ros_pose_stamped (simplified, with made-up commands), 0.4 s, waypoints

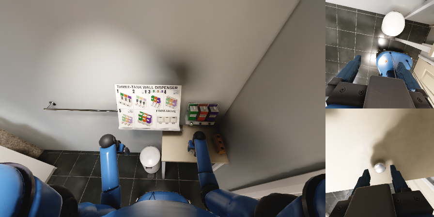R 467 -230 47, 1 0 -100, 0 -100 0, 54. L 382 300 166, 10 0 -99, 0 -100 0, 94. Base. Camera 110 2 925, 68 2 -74, 3 -100 0
right_pose: {position: {x: 0.4674, y: -0.2296, z: 0.0468}, orientation: {x: -1.000, y: 0.002, z: -0.005, w: 0.000}}
right_gripper: {position: 0.0536}
left_pose: {position: {x: 0.3824, y: 0.3000, z: 0.1661}, orientation: {x: 0.999, y: -0.001, z: 0.051, w: 0.001}}
left_gripper: {position: 0.0940}
base: {forward: 0.0000, left: 0.0000, turn_left: 0.000}

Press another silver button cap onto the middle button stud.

right_pose: {position: {x: 0.4660, y: -0.2298, z: 0.0459}, orientation: {x: -1.000, y: 0.002, z: -0.001, w: 0.000}}
left_pose: {position: {x: 0.3822, y: 0.3001, z: 0.1661}, orientation: {x: 0.999, y: -0.001, z: 0.051, w: 0.001}}
base: {forward: 0.0001, left: 0.0001, turn_left: 0.000}
